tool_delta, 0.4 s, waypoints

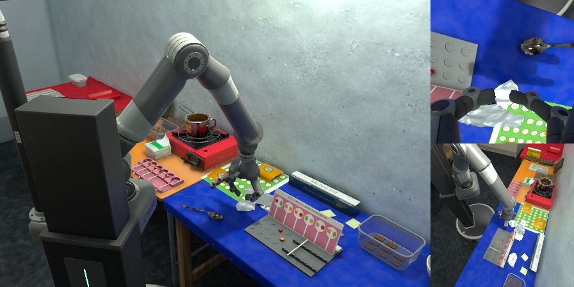R 98 831 1156, -4 100 3, -80 -5 59, 21, tips 0 -23 158, 30 124 157, 0 21 161, -30 125 156. Base. Camera 917, 0 46 89, 100 1 0

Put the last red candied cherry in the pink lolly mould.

R507342536501500501501t500500500i500500500m500500500r500501500 B500500500
